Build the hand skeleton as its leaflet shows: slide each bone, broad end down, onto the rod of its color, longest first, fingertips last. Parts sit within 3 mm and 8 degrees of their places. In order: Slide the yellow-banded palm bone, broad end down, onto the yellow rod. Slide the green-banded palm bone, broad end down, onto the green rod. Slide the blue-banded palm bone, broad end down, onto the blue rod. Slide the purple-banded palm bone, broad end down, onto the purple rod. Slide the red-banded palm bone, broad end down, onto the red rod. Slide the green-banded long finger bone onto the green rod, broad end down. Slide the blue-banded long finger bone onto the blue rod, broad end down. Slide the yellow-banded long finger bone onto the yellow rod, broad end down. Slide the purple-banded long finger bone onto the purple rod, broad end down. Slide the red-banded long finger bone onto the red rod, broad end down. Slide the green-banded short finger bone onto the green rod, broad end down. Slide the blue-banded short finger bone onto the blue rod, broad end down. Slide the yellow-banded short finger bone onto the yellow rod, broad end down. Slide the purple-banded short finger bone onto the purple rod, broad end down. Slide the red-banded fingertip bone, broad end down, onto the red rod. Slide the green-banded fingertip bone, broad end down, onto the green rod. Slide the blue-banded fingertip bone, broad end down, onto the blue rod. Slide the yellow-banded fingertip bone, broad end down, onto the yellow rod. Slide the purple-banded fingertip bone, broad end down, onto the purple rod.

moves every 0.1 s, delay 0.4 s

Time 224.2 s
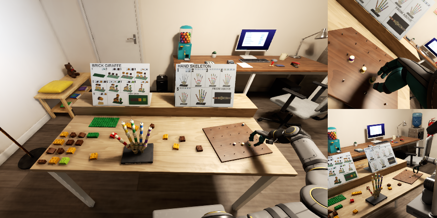C538 R631652365486599500498500600022t512522605i520557605m506557606e599596274

hold
Rt500505500i500497500m500496500
Rt500507500i500494500m500493500
hold
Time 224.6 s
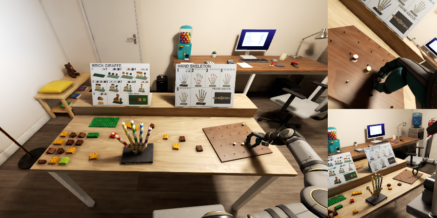C538 R628655365486599500498500600022t512522605i520557605m506557606e599597273

Rt500506499i500494499m500493499
Rt500506499i500494499m500493499
Rt500501500i500495500m500498499
Ri500496500
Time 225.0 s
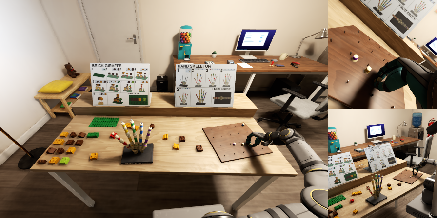C538 R628656365486599500498500600011t513528605i520552606m506551606e599597273

Ri500496500
Rt500504499i499498500m500498499
Rt501508498m499496499
Ri499499499
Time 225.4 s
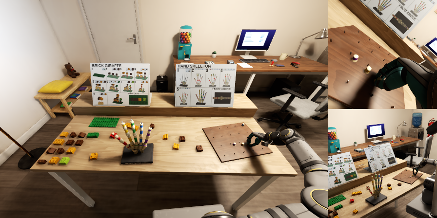C538 R628656365486599500498500600006t513529605i520547605m506549606e599597273

Rt501506498
hold
hold
Rt500505499
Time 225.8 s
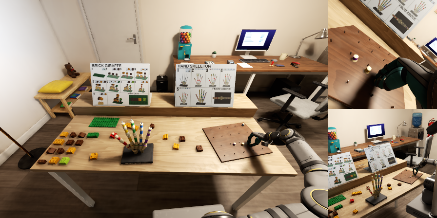C538 R628656365486599500498500600005t513530605i520546606m505549606e599597273

hold
R499499500
R500493500
R498485500
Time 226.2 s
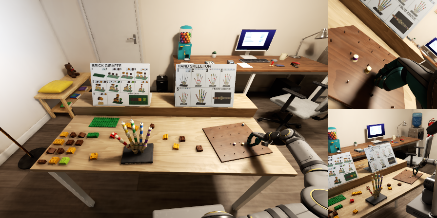C538 R628656365486599500498500600005t513530605i520546605m505548606e599597273

R489475500500499500500
R476468499500498500500t500506498
R460465498500497500500
R447465497501496500500i499497499
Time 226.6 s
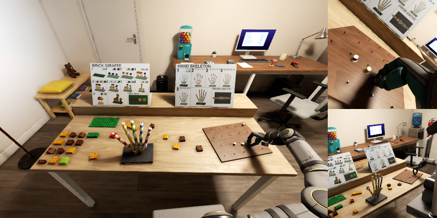C538 R628655365486599500498500600005t513530605i520546605m505548606e599597273

R438468496500496500500
R435470495500495500500
R434471495500495500500
R435471495501495500500
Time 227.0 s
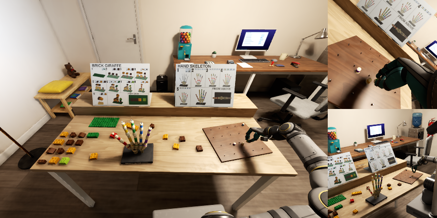C538 R617643365486599500495499600004t513530605i520546605m505549606e596587268

R435471496501495500500
R434472496500494501500
R434472496500494501500
R434472496500494500500
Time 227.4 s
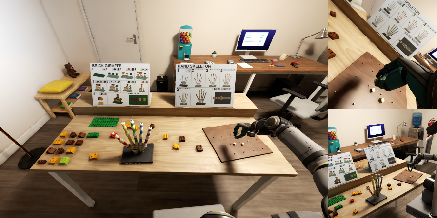C538 R598634364487599500490499599004t512530605i520546605m505549606e591578264

R435472496501494500500
R434472496501494500500
R435472496501494501500
R434472496500494501500t499506498e482488500
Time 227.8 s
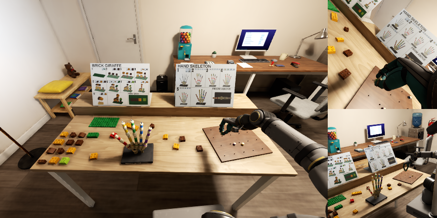C538 R575624362487599500484498599004t512530605i520546605m505549606e583569260

R435472496500494500500e483489503
R435472495500494500500e483489505
R435472495501494500500e482489506
R435472495501494500500e480489508
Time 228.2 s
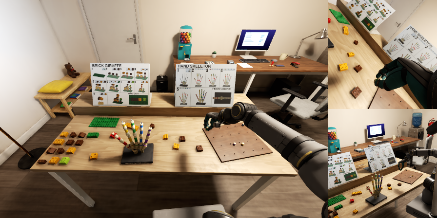C538 R553614361488599500477497597004t512530605i520546605m505549606e575562259

R434473496501494500500e478489510
R434473496500494500500e476489512
R434474496500495501500
R434475496500495501500
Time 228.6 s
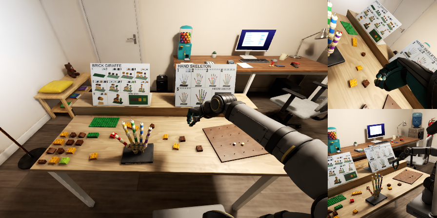C538 R528604360489599500470497595004t511530605i520546605m505549606e567557261

R434476495501495501500
R433478495501495500500
R433482495501495500500
R434487496501496500500
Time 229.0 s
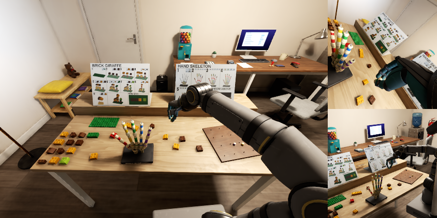C538 R505595358489599499464497593004t511530605i520546605m505549606e557553265

R440493496501496500500
R449498497
R465502498500498501500
R478504499
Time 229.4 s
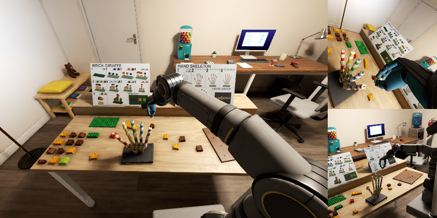C538 R485589357489599499459496591004t511530605i520546605m505549606e547551268

R490503500500499501500
Rm500496498
hold
hold
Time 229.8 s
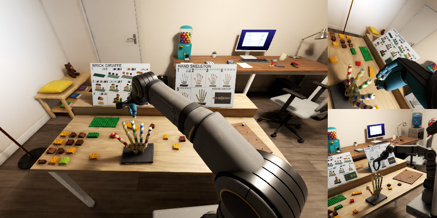C538 R468588356489599499456496590004t511530605i520546605m505549606e532551271

hold
hold
hold
hold
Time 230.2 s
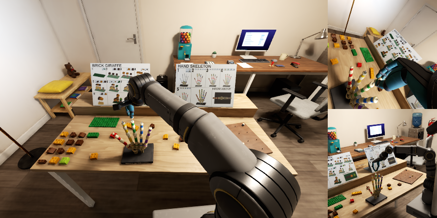C538 R466589356489599499456496590004t511530605i520546605m505549606e532551271

hold
R502500501
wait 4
R500503500501500500500
R499506500503500500500
R499508500
